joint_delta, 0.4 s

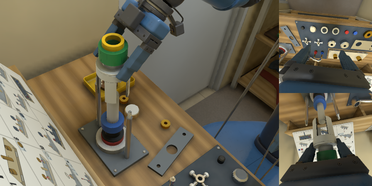R joints -12 22 100 -4 -78 5, 687 -108 282, 70 7 -71, -10 100 0, 69. L joints 1 0 123 0 -107 -1, 467 222 184, 28 0 -96, 0 100 0, 94. Torso joints 757. Base. Camera 916 297 703, -41 -54 -73, -84 54 6

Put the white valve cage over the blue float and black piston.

R501458420498623510489 L500500500500500500500 B500500500
